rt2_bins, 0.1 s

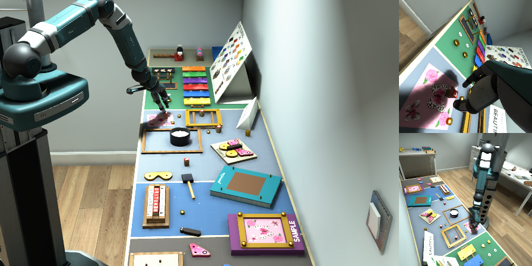R 125 629 51, 34 13 -93, -35 94 0, 22, tips 15 21 124, 15 72 126, 6 44 74. Base. Camera 1319 -933 1017, -48 73 -48, 83 55 1

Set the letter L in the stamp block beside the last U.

0 128 128 124 128 128 128 220 128 128 128 128 128 128 128 128 128 128 128 128
